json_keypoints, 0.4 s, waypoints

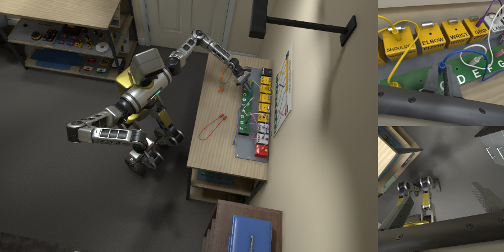R 339 -318 335, 0 0 -100, 0 -100 0, 110. L 433 552 90, 77 0 -64, 0 -100 0, 12. Base. Camera 836 -627 1634, -30 39 -87, 77 64 3
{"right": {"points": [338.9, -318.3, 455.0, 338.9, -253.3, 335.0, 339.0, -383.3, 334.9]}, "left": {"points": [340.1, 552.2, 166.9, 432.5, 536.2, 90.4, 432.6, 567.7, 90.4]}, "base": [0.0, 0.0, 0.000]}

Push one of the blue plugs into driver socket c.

{"right": {"points": [339.1, -318.4, 454.9, 339.0, -253.3, 335.0, 339.1, -383.3, 334.9]}, "left": {"points": [340.0, 546.3, 143.8, 433.1, 535.9, 68.0, 433.1, 556.1, 68.0]}}
